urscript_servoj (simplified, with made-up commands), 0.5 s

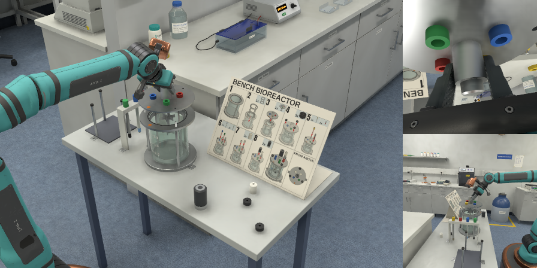R joints -18 -13 109 15 47 -25, 614 227 282, 51 37 -78, -59 81 0, 38. Camera -20 -1125 1072, 41 73 -55, 86 -51 -3
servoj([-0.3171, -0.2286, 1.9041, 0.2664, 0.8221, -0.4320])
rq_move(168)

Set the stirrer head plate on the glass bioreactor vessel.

servoj([-0.3171, -0.2272, 1.9688, 0.2835, 0.7603, -0.4561])
rq_move(255)
